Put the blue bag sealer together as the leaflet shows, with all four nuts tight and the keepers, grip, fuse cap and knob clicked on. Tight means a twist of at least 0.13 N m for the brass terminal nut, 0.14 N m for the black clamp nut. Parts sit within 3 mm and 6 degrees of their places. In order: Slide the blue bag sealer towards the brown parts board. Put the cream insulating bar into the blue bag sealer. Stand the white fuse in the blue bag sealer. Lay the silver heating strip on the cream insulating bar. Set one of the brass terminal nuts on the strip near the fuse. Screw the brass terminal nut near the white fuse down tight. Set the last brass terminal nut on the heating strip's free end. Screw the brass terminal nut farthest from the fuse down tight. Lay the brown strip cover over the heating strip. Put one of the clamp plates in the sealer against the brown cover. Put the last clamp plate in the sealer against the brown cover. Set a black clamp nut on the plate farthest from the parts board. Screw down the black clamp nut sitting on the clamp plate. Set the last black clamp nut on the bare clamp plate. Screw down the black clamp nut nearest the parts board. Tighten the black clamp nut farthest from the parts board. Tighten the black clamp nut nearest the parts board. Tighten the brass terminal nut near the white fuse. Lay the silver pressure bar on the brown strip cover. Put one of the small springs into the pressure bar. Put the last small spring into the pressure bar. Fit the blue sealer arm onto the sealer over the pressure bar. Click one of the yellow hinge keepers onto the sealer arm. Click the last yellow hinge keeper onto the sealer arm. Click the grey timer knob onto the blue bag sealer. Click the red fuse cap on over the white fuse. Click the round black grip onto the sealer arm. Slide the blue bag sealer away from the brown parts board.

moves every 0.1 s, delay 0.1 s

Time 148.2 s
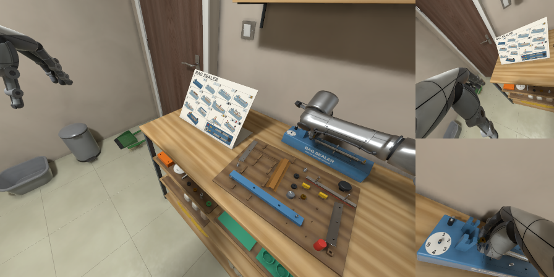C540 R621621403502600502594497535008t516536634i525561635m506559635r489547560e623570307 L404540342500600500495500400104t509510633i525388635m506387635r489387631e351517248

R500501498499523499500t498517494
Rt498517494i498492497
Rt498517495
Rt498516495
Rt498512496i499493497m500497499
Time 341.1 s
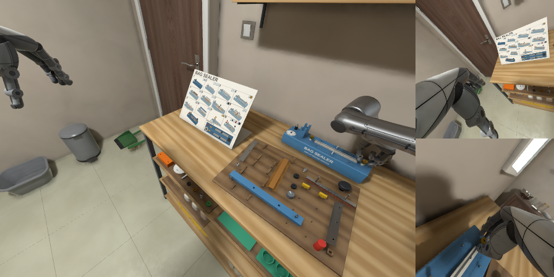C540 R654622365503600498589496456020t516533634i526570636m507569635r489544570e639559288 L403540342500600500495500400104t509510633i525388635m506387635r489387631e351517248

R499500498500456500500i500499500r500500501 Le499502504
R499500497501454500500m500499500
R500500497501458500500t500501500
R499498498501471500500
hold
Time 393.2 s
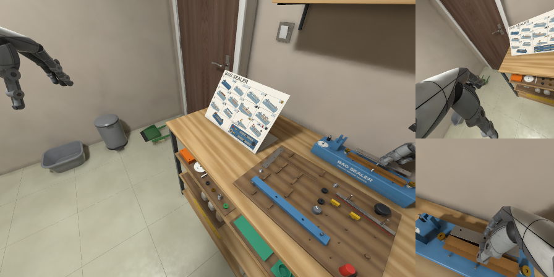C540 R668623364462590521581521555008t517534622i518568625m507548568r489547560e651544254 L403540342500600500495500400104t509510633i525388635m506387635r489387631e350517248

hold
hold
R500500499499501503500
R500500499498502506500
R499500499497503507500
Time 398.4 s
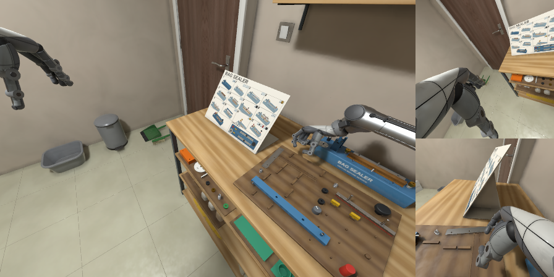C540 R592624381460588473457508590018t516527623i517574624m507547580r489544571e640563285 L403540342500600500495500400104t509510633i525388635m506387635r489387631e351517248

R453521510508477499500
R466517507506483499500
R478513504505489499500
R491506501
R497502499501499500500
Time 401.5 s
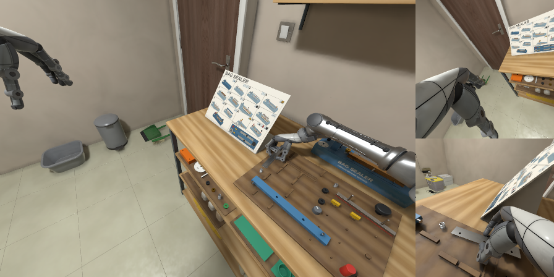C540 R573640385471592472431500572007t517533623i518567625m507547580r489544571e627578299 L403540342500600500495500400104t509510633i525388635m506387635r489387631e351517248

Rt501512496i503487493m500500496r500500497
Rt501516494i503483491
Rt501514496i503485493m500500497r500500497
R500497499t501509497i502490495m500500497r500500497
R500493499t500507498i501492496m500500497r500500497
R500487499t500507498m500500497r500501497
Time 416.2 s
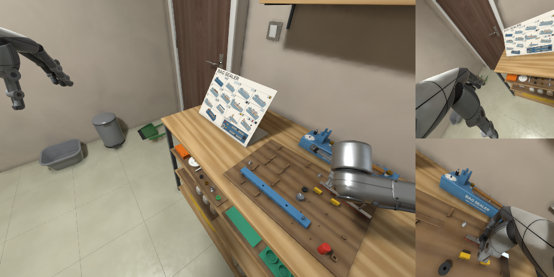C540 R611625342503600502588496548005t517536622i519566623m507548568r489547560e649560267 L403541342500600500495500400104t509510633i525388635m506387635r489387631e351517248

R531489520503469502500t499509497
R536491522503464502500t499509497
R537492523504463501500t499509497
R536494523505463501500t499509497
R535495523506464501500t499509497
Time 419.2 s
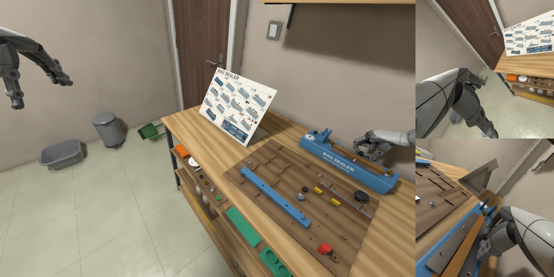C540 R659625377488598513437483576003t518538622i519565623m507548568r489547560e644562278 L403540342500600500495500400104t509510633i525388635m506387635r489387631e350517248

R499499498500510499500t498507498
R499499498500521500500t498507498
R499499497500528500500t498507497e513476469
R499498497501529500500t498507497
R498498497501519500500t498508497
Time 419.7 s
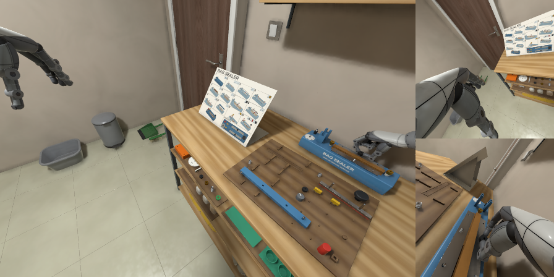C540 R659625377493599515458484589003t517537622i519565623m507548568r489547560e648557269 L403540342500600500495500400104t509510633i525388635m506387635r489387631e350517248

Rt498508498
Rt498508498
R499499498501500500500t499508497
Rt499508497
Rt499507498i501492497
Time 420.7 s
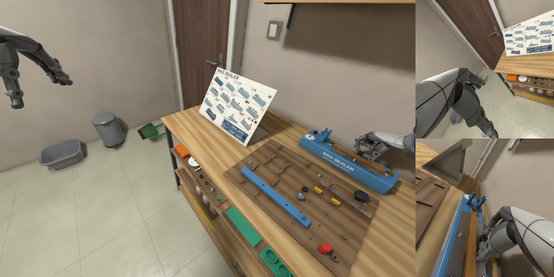C540 R659625377495598517473482595007t517535623i518568624m507548568r489547560e649551265 L403540342500600500495500400104t509510633i525388635m506387635r489387631e350517248

R499498502494477497500t500498500i500502500
R499498502492469496500t500496500i500504500
R499498502492468495500i500503500
R498498501494478496500i500501500m500499504r500498503
Rm500498507r500497507
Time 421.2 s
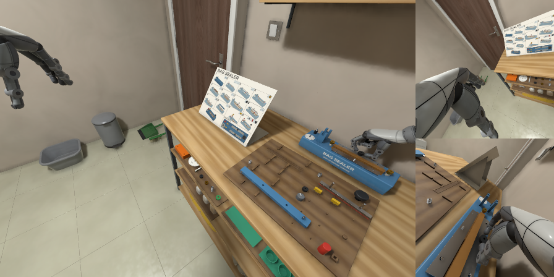C540 R659625377497600504435495576013t516531622i518571624m507548568r489547560e642560282 L403540342500600500495500400104t509510633i525388635m506387635r489387631e350517248

R499497498m500499508r500497507
Ri499500500m499500507r500499506
Rt500502500i499499500m499501506r500500505
Rt501505500i500495500
Rt501505500
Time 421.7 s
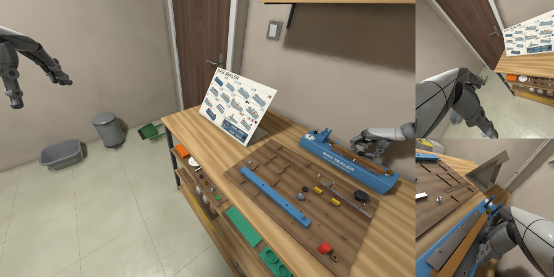C540 R659624377498600502432497573012t516530622i518571624m507547579r489544570e642560284 L403540342500600500495500400104t509510633i525388635m506387635r489387631e350517248

Rt500501500i501495500
Ri501495500
Ri500497500
Rt500505498i500497498m500500499r500500499
Rt501510497i501494496m500500497r500500497
R499499499500501500500t501513496i501491495m500500496
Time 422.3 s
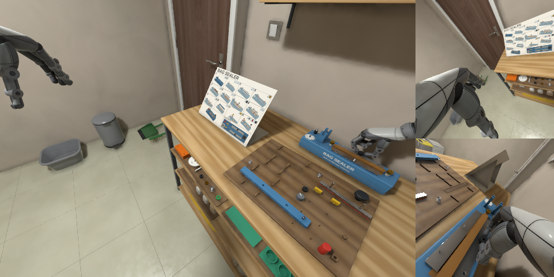C540 R659624377498600502432497573007t517533622i518566624m506547579r489544571e642560283 L403540342500600500495500400104t509510633i525388635m506387635r489387631e350517248

R499499499500515500500t501511497r500500497e508489483
R499498498500531499500t501511497m500500497r500500497
R499498497500537500500t501511497i501493497m500500497r500500497
R499499498501535500500t501510497m500500497r500500497e509477477
R498499499501534500500t501510497m500500497r500501497
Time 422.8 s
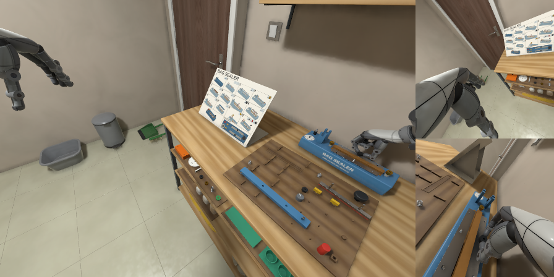C540 R660625377499600501467498594005t517535622i519565623m507547574r489544566e647552272 L403541342500600500495500400104t509510633i525388635m506387635r489387631e350517248

R498498498501533500500
R498498499501533500500t501510497m500500497r500501497
R497499499501533500500
R497499499502534499500t501509497i502492497m500501497r500501498e501503498
R497499499501541499500 Le500500502
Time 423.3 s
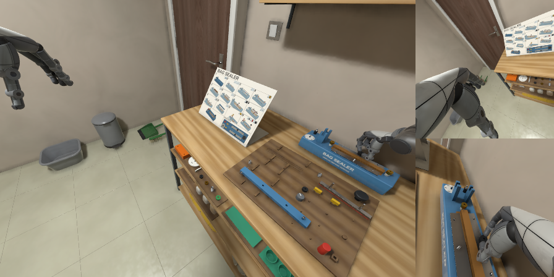C540 R659625377500600501520499598005t517535622i518565623m507547570r489545561e649546267 L403540342500600500495500400104t509510633i525388635m506387635r489387631e350517248

R497499500501551499500
R498500500500558499500e490517531
R498499501500560499500
R498499501500560499500
R498499501499560499500e471520554
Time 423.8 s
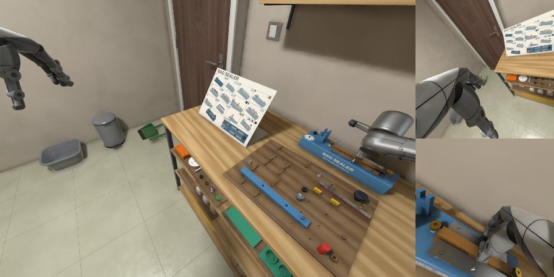C540 R659625377501600502589498545005t517535622i519565623m507548568r489546561e645553277 L403541342500600500495500400104t509510633i525388635m506387635r489387631e351517248

R498499501498557499500
R498498501498551499500
R498499500498535499500
R498499499
R499499499499504499500
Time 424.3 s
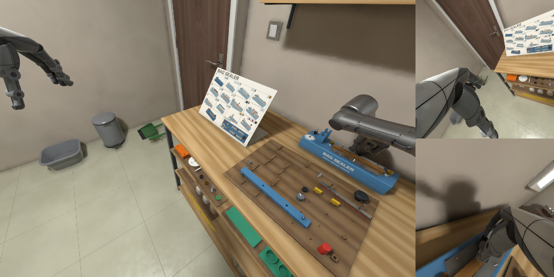C540 R659625376501600499591498458005t517536621i519566624m507548568r489546561e632561299 L403540342500600500495500400104t509510633i525388635m506387635r489387631e351517248

R499499499t501508498i501490496r500501500
Rt501507498i501491496
Rt500503499i500496498
R499499500500499500500t500499500i501500500r500499500
R499499500500497500500i501500500
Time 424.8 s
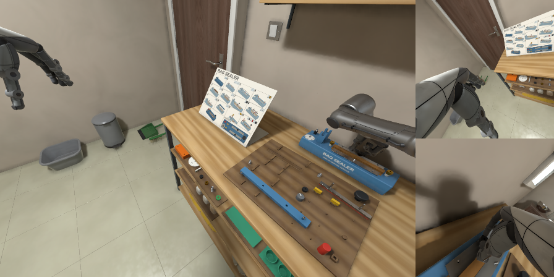C540 R659625376502600499589497455005t517536622i519567624m507548568r489547561e630561300 L403540342500600500495500400104t509510633i525388635m506387635r489387631e351517248

R499499499500494500500t500499500i500500499e502496499
R500499499500484500500t500499500
R501499499500470500500t500498500i500501500
R501499498500457500500t500497500i500502500
R501499498501448500500
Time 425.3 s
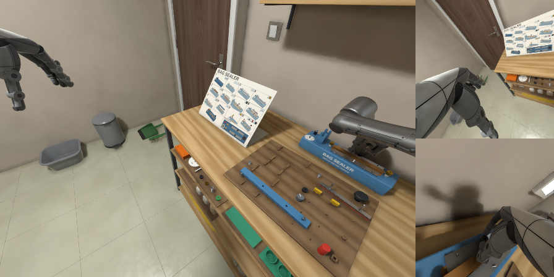C540 R659625377503600499597497477008t517534622i519569624m507548568r489546561e635559294 L403541342500600500495500400104t509510633i525388635m506387635r489387631e351517247

R501499498501443500500m500499502r500499502e527482453
R500499498501441501500t500499500i499501500m500499506r500499506
R500499498501441501500t500499501m500498508r500498507
R501498499501442502500t500499501i499500500m500500507r500499506
R501497499502449501500t500499500m500500505r500499504e505482482
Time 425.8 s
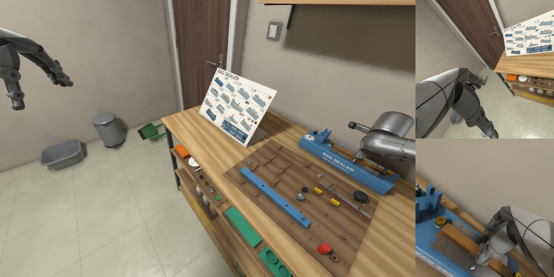C540 R659626377503600500564498577011t517532622i518571624m507546575r489544567e648550269 L403541342500600500495500400104t509510633i525388635m506387635r489387631e351517248

R502497499502459501500r500500503 Le499503504
R502498499501466501500t500499500m500500502
R502498500501469501500
R501499500501469501500e498508509
R500497500500469500500e499522509
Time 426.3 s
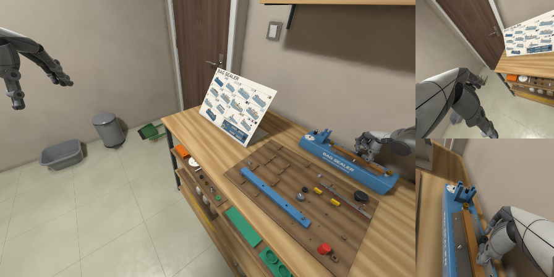C540 R659626377501600502506498600012t516531622i518571624m507546579r489544571e648544269 L403541342500600500495500400104t509510633i525388635m506387635r489387631e351517248

R498498499500469500500e498531511 Le500502503
R499498500500467500500e494536518 Le500502503
R500499500499462501500m500501501
R500500499499463501500
R498500498499476501500
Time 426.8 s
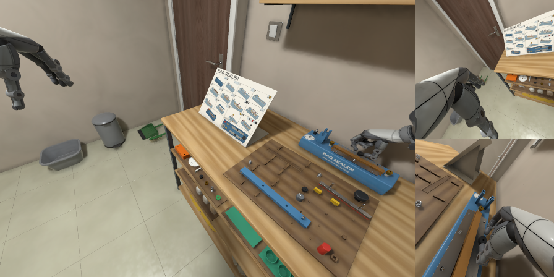C540 R659625378499600503449497586012t516530622i518571624m507547580r489544571e645558276 L403540342500600500495500400104t509510633i525388635m506387635r489387631e351517248

hold
R499498497
hold
hold
Ri500499500
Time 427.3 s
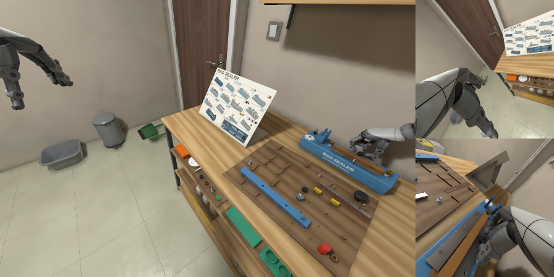C540 R659625377498600502432497573013t516530622i518571624m507547580r489544571e642561283 L403540342500600500495500400104t509510633i525388635m506387635r489387631e351517248

Rt501504500i501496500
Rt501505500i501495500
Rt500501500i500495500
Rt500499500i500495500
Rt500503499i500498499
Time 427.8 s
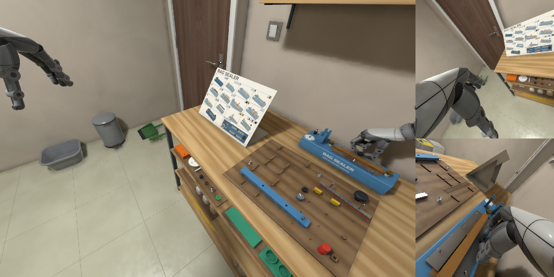C540 R659625377498600502432497573009t517532622i518567624m507547580r489544571e642561284 L403540342500600500495500400104t509510633i525388635m506387635r489387631e351517248

Rt501508498i501495497m500500498r500500498
Rt501512497i501492496m500500496r500500497
Rt501511497r500500497
R499498499500512500500t501511497i502491496m500500497r500500497
R499498499500529499500t501510497m500500497r500500497
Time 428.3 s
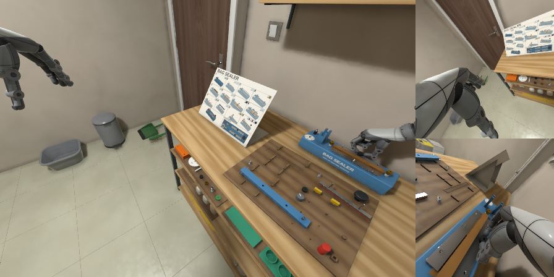C540 R659625377498600502432497573006t517534622i518566623m507547577r489544568e641561283 L403540342500600500495500400104t509510633i525388635m506387635r489387631e350517248

R499499498501537499500t501510497m500500497r500500497
R498499497501537500500t501510497m500500497r500501497
R498499498501536500500t501510497m500500497r500501497
R498499499501536500500
R497499498502535500500t501510497m500500497r500501498
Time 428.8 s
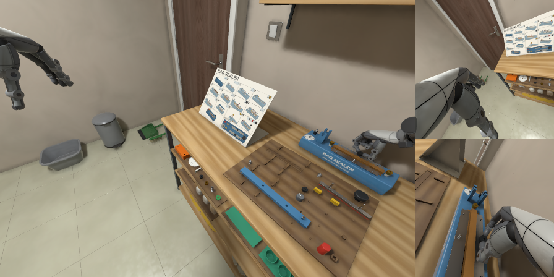C540 R660625377500600501484499599006t517534622i519565623m507547572r489545563e648552269 L403540342500600500495500400104t509510633i525388635m506387635r489387631e351517248

R497499499502535500500t501510497m500500497r500501498
R497500499501536500500t501509497m500501497r500501498
R498500499501544499500
R498500499500553499500
R498500500500559499500
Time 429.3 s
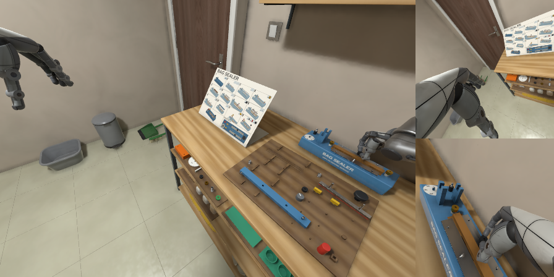C540 R659625377501600502549498587005t517535622i519565623m507548568r489546560e649553267 L403540342500600500495500400104t509510633i525388635m506387635r489387631e350517248

R498499500500560499500t500508498r500501500
R498499500500560499500t501509498
R498499500499560499500t501509498e468522557
R497499500499556499500t501510497
R497499500498549498500
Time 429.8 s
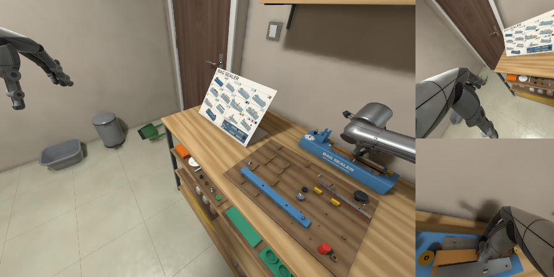C540 R659625377501600501600499500006t517535622i519565623m507548568r489547560e640564287 L403541342500600500495500400104t509510633i525388635m506387635r489387631e351517248

R498500500498530499500t501509497
R498500500499512499500
Rt500508497
Rt500508497
Rt500506498i501492497
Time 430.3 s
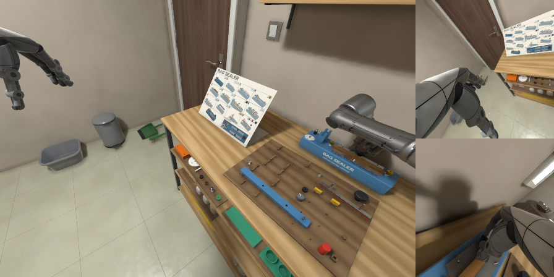C540 R659625377502600499589498455005t517536622i519566623m507548568r489547560e630568300 L403540342500600500495500400104t509510633i525388635m506387635r489387631e351517248

Rt500502499i500497499
R499500500500499500500t500499500i500501500
R499499499500497500500
R499499499500493500500t500499500e504496496
R500499499500481500500t500499500i500500499
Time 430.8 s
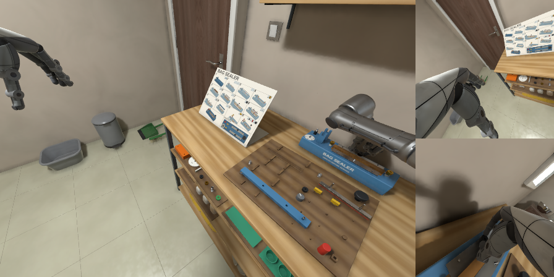C540 R659625377502600499590497456007t517535622i519568624m507548568r489547560e630568299 L403541342500600500495500400104t509510633i525388635m506387635r489387631e351517247

R500499499500467500500t500497500i500501499
R501500498500455500500t500497500i500502499
R501499498501447500500i500502500e530481452
R501499498501442501500t500498500m500499502r500499502
R500498498501441501500m500499506r500498505
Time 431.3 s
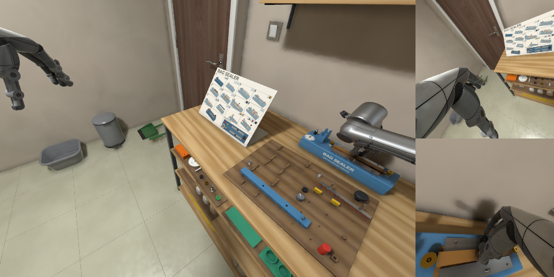C540 R659625377504600500598496517011t517532622i519571623m507548568r489547560e642562283 L403540342500600500495500400104t509510633i525388635m506387635r489387631e351517247

R500498499501441501500i499500501m500498508r500499506
R500498499501442501500t500499501m500499508r500499506
R501498499502449501500m500500506r500499505e505479482
R502497499502458502500r500498504 Le499501503
R503498499501463501500
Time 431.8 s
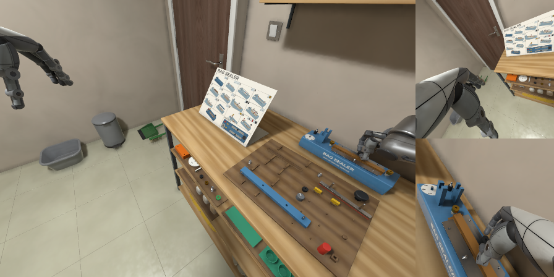C540 R658625377502600501537498593012t516531622i518571624m507546578r489544568e649553266 L403540342500600500495500400104t509510633i525388635m506387635r489387631e351517248

R502499500501465501500m500500501r500500502
R501497501501466501500r500500501
R499497501500466501500e495521517 Le499501503
R499498500500464500500e492534521
R500499499500460501500
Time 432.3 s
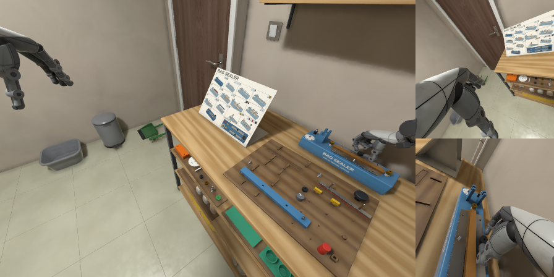C540 R659625377500600503475497597012t516530622i518571624m507547580r489543571e648553270 L403540342500600500495500400104t509510633i525388635m506387635r489387631e350517248

R500500499500462501500
R497499500499476501500
hold
hold
hold
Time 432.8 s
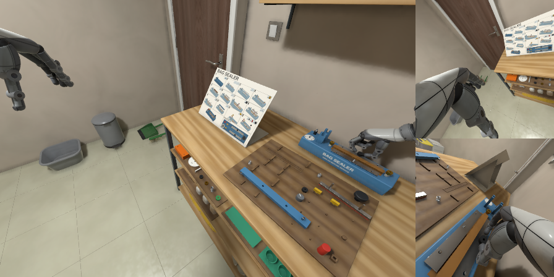C541 R659625377499600503432497573012t516530623i518571624m507547580r489543571e642563282 L403541342500600500495500400104t509510633i525388635m506387635r489387631e350517247

hold
Rt500501500i500499500
R499500499t501505500i501495500
Rt501506500i501494500
Rt500500499i500494500
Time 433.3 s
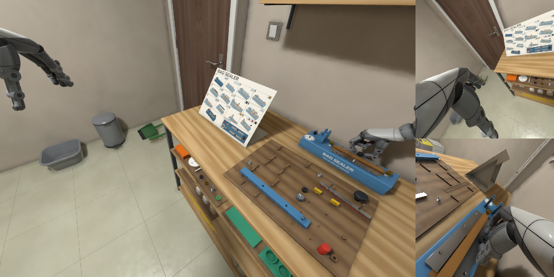C540 R659625377499600502432498573009t517532623i518568624m507547580r489543571e642563282 L403541342500600500495500400104t509510633i525388635m506387635r489387631e350517248

hold
Rt501505499i501496498
Rt501511498i501494496m500500497r500500497
Rt501510498
Rt501509497i501494497m500500496r500500497
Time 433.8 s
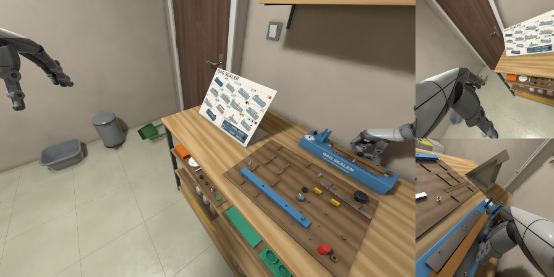C540 R659625377498600502432498574006t517533622i518566623m507547578r489543570e642563283 L403541342500600500495500400104t509510633i525388635m506387635r489387631e350517248

R499498499500512500500t500509497i501493497m500500497r500500497
R500498499500528500500t500509498m500500497r500500497
R499498498501537500500t501510498i502492497m500500497r500500497
R499498497501538500500t501510497i502491496m500500497r500501497e513476469
R499499498501538500500t501510497m500500497r500501497
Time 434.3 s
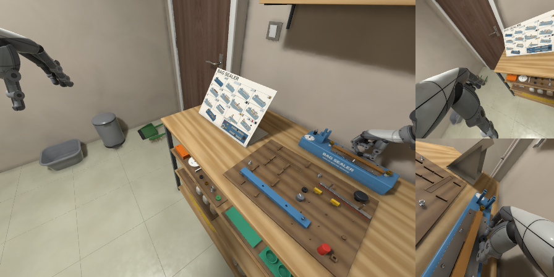C540 R659625377499600502459498591006t517534622i519566623m507547573r489543565e647560273 L403541342500600500495500400104t509510633i525388635m506387635r489387631e350517248

R498499499501537500500t501510497m500500497r500501497
R497499499501536500500t501510497m500501497r500501498
R497499499502536500500t501510497
R497500499501538499500t500509497m500501499r500502499
R497500499501546499500t500509497m500501499e497513513
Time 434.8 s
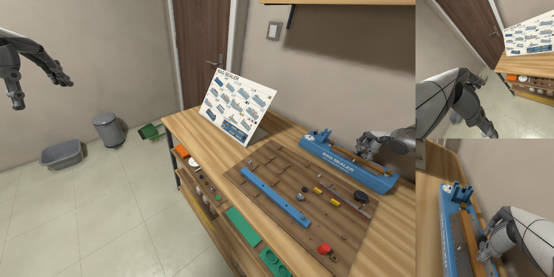C540 R659625377500600502523498597005t517535622i519566623m507548569r489545561e649553265 L403541342500600500495500400104t509510633i525388635m506387635r489387631e350517248

R498499500501555499500
R498499500501560499500
R498499500500561499500
R498499501499561499500e472522556
R498499501499560499500
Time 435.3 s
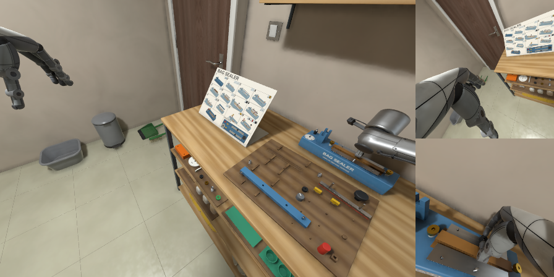C540 R659625376501600502596498527006t517535622i519566623m507549568r489547560e642563283 L403540342500600500495500400104t509510633i525388635m506387635r489387631e350517248

R498498501498554498500t500509497
R498499500498545499500t500509497
R498499500498527499500t500509497
R498499499499510499500t500509497
Rt500509497
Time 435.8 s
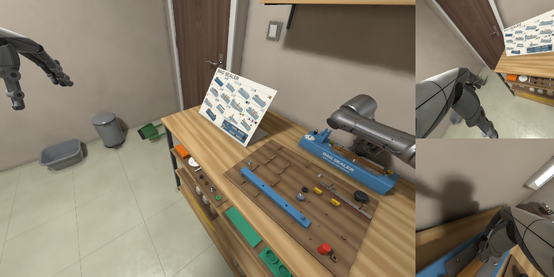C540 R659625376502600498589498455005t517536622i519566623m507549568r489547560e630569299 L403541342500600500495500400104t509510633i525388635m506387635r489387631e351517248

Rt500508497
R499499500t500506498i501493497
Rt500502499i500498499
R499499500500498500500t500499500i500501500
R499499500500496500500
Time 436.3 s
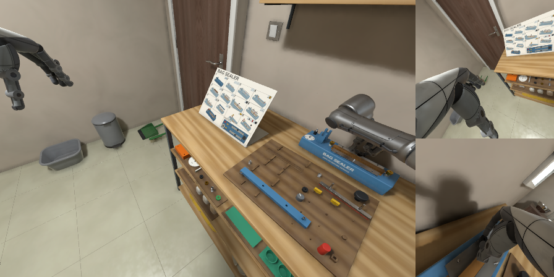C540 R659625376502600498589497455006t517535622i519567624m507549568r489547560e630569299 L403541342500600500495500400104t509510633i525388635m506387635r489387631e351517248

R499499499500492500500t500499500e505496495
R500499499500479500500t500498500i500500499
R501499499500465500500t500497500i500502499
R501499498501452500500
R501499498501445501500t500498500e530481451
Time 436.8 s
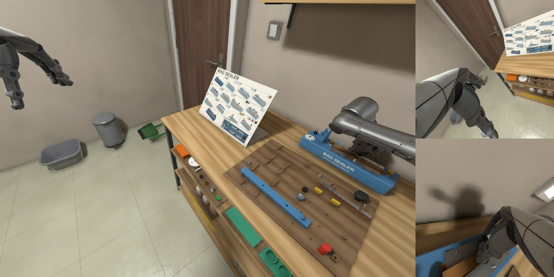C540 R659625377503600499600497491010t517533622i519570623m507549568r489547560e639565287 L403540342500600500495500400104t509510633i525388635m506387635r489387631e351517248

R501498498501442501500m500499502r500499502
R500498498501441501500m500499506r500498505
R500499499501441501500i499500501m500500506r500499506
R501499499501443501500t500499501m500500507r500499506
R502498499502451501500m500500506r500499505e505479485 Le501501503
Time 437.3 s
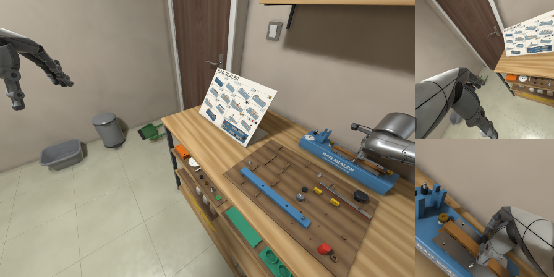C540 R658626377503600500566498575012t517531622i518571623m507548573r489545565e648557270 L403541342500600500495500400104t509510633i525388635m506387635r489387631e350517248

R502497499502460501500m500499505
R502498499501464501500r500499502
R502498500501465501500
R501497500501466501500
R499497501500466501500e495525517 Le499502503
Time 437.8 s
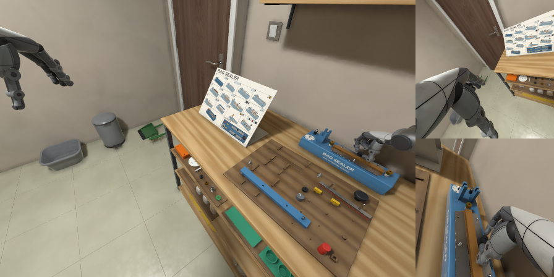C540 R659625377501600502496498600012t516531623i518571624m507547580r489543571e649550267 L403540342500600500495500400104t509510633i525388635m506387635r489387631e351517248

R499497501500463501500e490538523
R500500499499459501500
R499500499500464501500r500500501
R497499499500480501500
hold
